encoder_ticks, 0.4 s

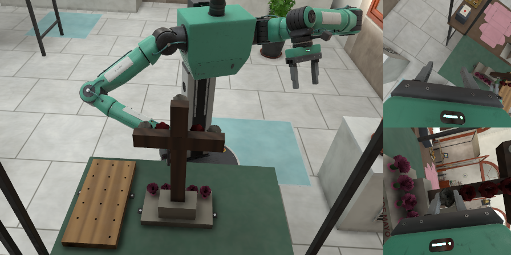R joints 13 62 -44 119 -49 -42 14, 603 -331 972, 100 9 0, 0 0 100, 33. L joints 116 29 -87 97 -94 94 72, 632 99 1303, 50 5 -87, 9 -100 0, 72. Torso joints 677. Base. Camera 1352 -564 1845, -72 26 -65, 31 95 4
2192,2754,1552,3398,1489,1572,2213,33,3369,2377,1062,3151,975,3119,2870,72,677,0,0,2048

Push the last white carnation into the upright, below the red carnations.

2200,2750,1555,3384,1492,1585,2214,27,3369,2376,1062,3150,975,3119,2870,72,677,0,0,2048
